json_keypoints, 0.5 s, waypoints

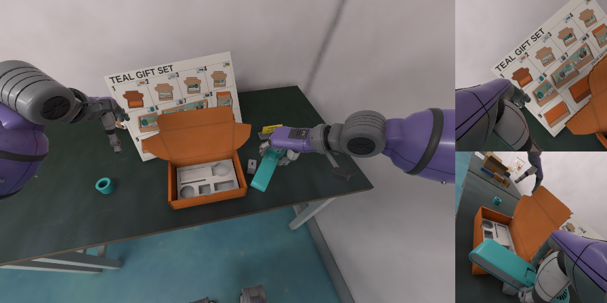R 414 -196 142, 18 13 -97, 60 77 22, 23, tips 15 20 124, 15 71 125, 6 45 63, -10 43 56. L 534 203 207, 0 0 -100, -100 0 0, 96, tips 15 12 123, 21 -106 124, 4 -106 125, -13 -107 122. Base. Head -11 53. Camera 158 -15 558, 58 -12 -80, -20 -98 0
{"right": {"points": [392.6, -211.3, 258.5, 401.7, -212.1, 137.0, 427.3, -179.3, 146.1], "thumb": [15.3, 20.4, 124.1], "index": [15.2, 71.1, 124.9], "middle": [6.2, 44.8, 62.9], "ring": [-10.0, 42.7, 56.0]}, "left": {"points": [533.8, 202.5, 327.1, 475.8, 202.5, 207.1, 591.8, 202.5, 207.1], "thumb": [15.1, 12.0, 123.1], "index": [21.1, -105.7, 124.2], "middle": [4.0, -106.2, 125.3], "ring": [-12.5, -106.9, 121.5]}, "base": [0.0, 0.0, 0.000], "head": [-0.200, 0.932]}

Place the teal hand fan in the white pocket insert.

{"right": {"points": [405.8, -90.3, 245.4, 427.9, -86.8, 126.8, 452.4, -77.9, 134.7], "thumb": [16.9, 38.9, 120.1], "index": [17.9, 54.4, 120.7], "ring": [-10.0, 42.7, 55.9]}, "left": {"points": [533.8, 202.6, 327.0, 475.8, 202.6, 207.0, 591.8, 202.6, 207.0]}, "base": [0.2, -0.1, 0.000], "head": [-0.200, 0.930]}
